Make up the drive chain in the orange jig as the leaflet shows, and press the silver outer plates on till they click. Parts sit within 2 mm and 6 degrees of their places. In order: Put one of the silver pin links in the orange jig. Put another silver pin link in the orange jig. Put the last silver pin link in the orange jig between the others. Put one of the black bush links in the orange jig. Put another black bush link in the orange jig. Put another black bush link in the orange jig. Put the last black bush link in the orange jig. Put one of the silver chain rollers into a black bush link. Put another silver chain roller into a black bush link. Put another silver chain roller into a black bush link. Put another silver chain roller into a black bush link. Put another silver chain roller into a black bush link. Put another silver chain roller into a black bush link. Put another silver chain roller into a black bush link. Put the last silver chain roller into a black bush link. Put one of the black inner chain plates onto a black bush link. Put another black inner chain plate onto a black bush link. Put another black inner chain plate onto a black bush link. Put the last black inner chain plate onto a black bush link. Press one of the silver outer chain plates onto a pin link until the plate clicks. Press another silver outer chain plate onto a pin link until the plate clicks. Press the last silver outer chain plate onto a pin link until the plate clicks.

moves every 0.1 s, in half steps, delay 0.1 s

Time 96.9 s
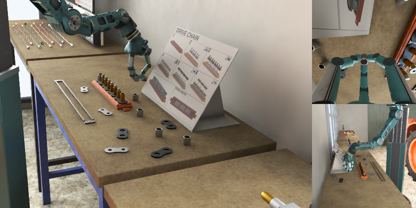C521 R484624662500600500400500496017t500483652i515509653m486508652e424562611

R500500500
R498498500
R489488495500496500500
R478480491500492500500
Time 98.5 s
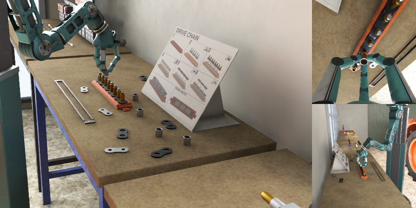C521 R454616648501600500409501458017t500483652i515508652m486508652e402580589

Ri486494493
Ri486494493
Ri486494493
R500502498i486494493
R502504498i486494493
R500508498i486495493
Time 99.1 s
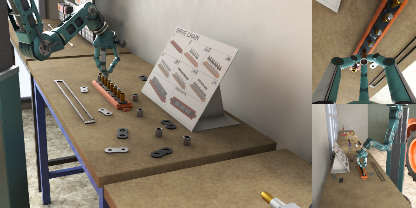C521 R454616648501600500409501459017t500483652i515508652m486508652e402580589

R500512500i486495493
R500514500i486495493m509494496
R500516500i486495493
R500520500i486495493
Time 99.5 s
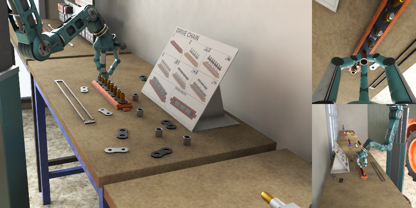C521 R454619648501600500409501459017t500483652i515508652m486508652e402580589

R500526500i486495493m509494495
R500526500i486495493m509494495
R500524500i486495493m509494495
R500518500i486495493m509494495
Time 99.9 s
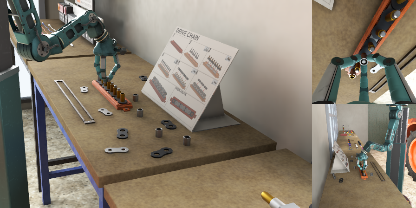C521 R454623648501600500409501459017t500483652i515508652m486508652e401581588

R500510498i486495493m509494495
R500504500t499509496i486495493m509494495
Rt499509496i486495493m509494495
Rt499509496i486495493m509494495
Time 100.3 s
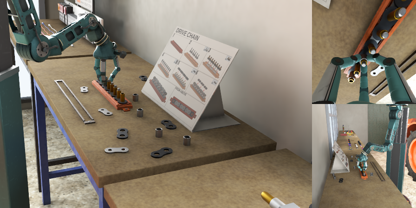C521 R454627648501600500409501459017t500483652i515508652m486508652e401581587

R500500500500498500500t499509496i486495493m509494495
Rt499509496i486496493m509494495
Rt499509496i486496493m509494495
Rt499507497i489497495m507495496
Rt500502499i496499499m502498499
Rt500499500i501500500m499500500
R500498500t500499500m499501500
R500494500t500498500i501501500m498501500
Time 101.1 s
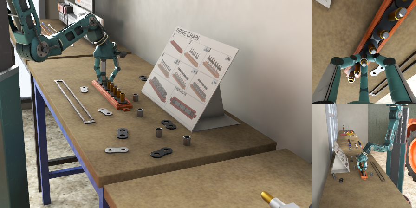C521 R454626648501600500409501458019t500482653i515509653m485509652e401581587

R500482500t500498500i502501500m498501500
R502466498500502500500t500495500i505503500m495503500
R506456487500506500500t500493500i506504500m494504500
R514452472500514500500
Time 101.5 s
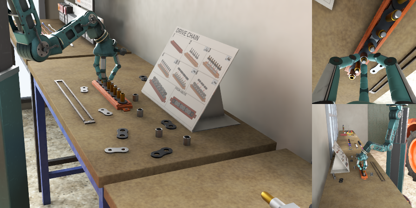C521 R454623648501600500409501458025t500479653i518510653m482510652e401581588

R525466450500524500500
R536484430500532500500
R539496422500536500500
R539500420500536500500
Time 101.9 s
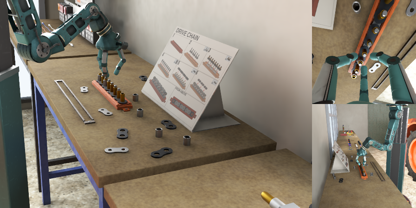C521 R459615638501600500403501474036t500473653i523513653m477513652e402581585

R539502422500536500500
R539502422498538500500
R541502421498538500500
R541504421500536500500
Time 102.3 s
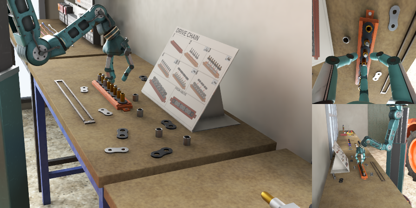C521 R467615622501600501400501498037t500473653i523513653m477513652e403582580

R539506422500536500500
R539506422498536500500
R539504422498536500500
R539506422498536500500
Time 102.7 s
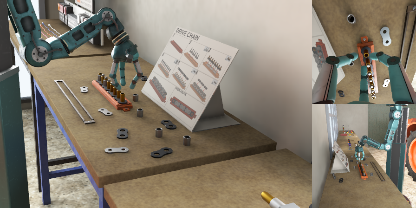C521 R477617603500600501404500529037t500473653i523513653m477513652e406582577

R541506421500538498500
R541506423500538498500
R539506422498536500500
R539508422498536500500
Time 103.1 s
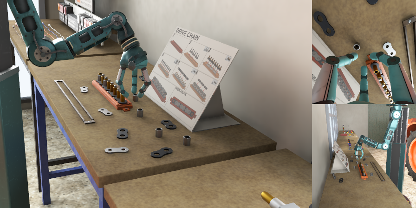C521 R486618586501600501417500555037t500473653i523513653m477513652e411581575

R539508422500536500500
R539508422500536500500
R539508422498536500500
R539510424498536500500
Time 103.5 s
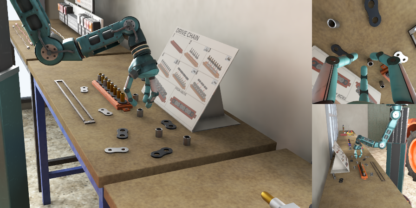C521 R494620568500600501435499576037t500473653i523513653m477513652e420578572

R539510424498536498500
R538512426498534498500
R533512435500530500500
R525512450500524500500
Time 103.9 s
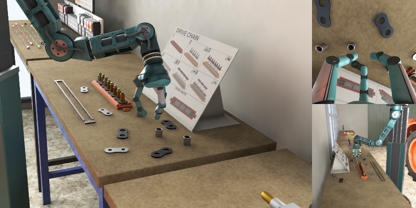C521 R503622551500600500458500591037t500473653i523513653m477513652e430573567

R516516467498516500500
R508520485498508500500
R501514496
R500504500500500498500
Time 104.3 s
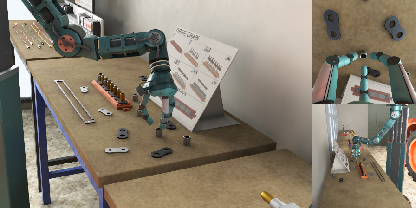C521 R507626543499600500470500595037t500473653i523513653m477513652e436569564

hold
hold
hold
hold
R498500500
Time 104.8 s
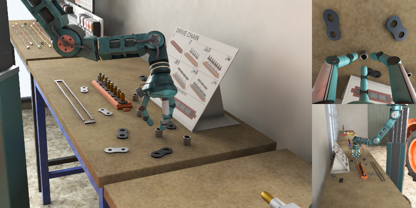C521 R507626543500600500470500595037t500473653i523513653m477513652e436569564

hold
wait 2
R500514500t500505500i495497500m504498500
R500526498
R498524498t500505500i495497500m504498500
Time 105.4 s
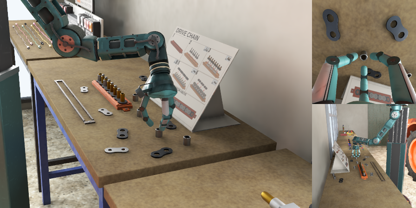C521 R507628543500600500470500595035t500474653i522513653m478513652e436569564

R500518500t500505500i495497500m504498500
Rt500505500i495497500m504498500
R500502500t500505500i495497500m504498500
Rt500505500i495497500m504497500
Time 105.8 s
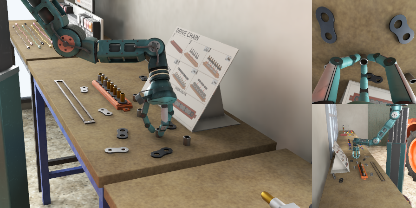C521 R507632543500600500470500595022t500481653i516509653m483510652e436569564

Rt500503498i495497497m504498498
Rt500508496i489494494m510494495
Rt500512493i484491489m516491490
Rt500513493i483490489m516491490
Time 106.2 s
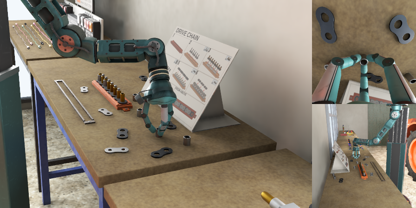C521 R507632543500600500470500595018t500483652i514508653m484509652e436569564

R500498500i484491490m516491491
R500490500t500512494
R500480500
R500468500t500510495i486492492m513492493
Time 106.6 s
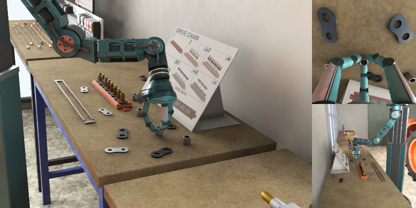C521 R507630543500600500470500595017t500483652i513508652m485509652e436569564

R498462500t500508497i489494494m510494495
R500474500
R500490500
Rt500509496
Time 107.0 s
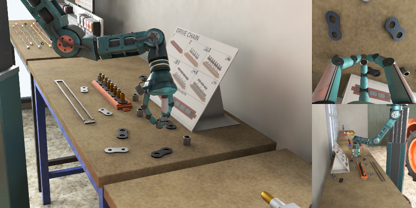C521 R507624543500600500470500595017t500483652i514508652m485509652e435569564

hold
R498498502
R492492515500496500500
R483486533500492500500
R473484550500488500500
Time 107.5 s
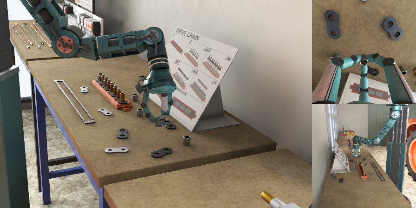C521 R506623545500600500468500595017t500483652i514508652m485509652e435570564

R465482564500484500500
R459482579500478502500
R454484589500476502500t500510496i488493494m511493494
R451484594500476500500t500511495i486492493m513492493
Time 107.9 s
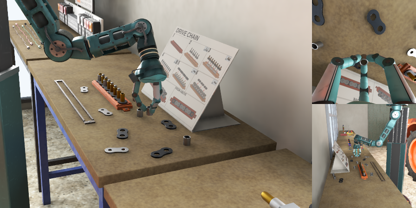C521 R498619561500600500455500589017t500483652i514508652m485509652e427575570

R451484592500476500500t500512494i485491491m514491492
R451486594500474502500i484490490m515491491
R451488594502474502500t500512494m515491491
R451490594502476500500m515491491
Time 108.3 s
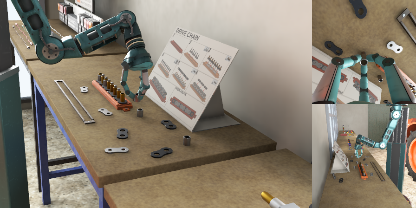C521 R487616581500600499439501579017t500483652i513508652m485509652e417579576

R451490594500476500500
R451490592500476502500
R454492587502476502500
R461496576502480502500
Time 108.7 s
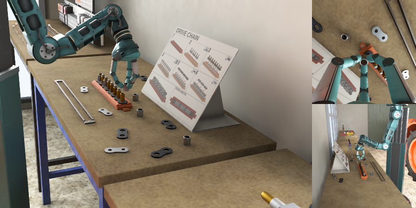C521 R476614601500600499426501567017t500483652i513508652m485509652e411580581

R466502561500484502500
R479510539500490500500t500510495i487492492m513492493
R491516520502494500500t500508496i489493494m510493495
R497514507
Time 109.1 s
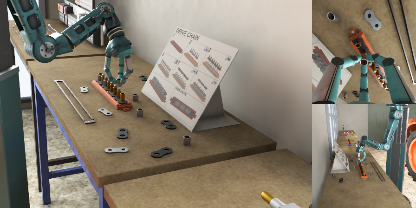C521 R470615613500600499419501559017t500483652i514508652m485509652e408580584

Rt500509496
hold
hold
R502502500500502500500
R502506498
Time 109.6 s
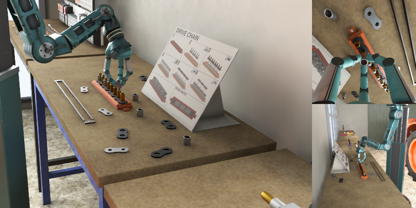C521 R470616613500600500418500558017t500483652i514508652m485509652e407580584

R502510498
R500514500
R500514500
R498514500
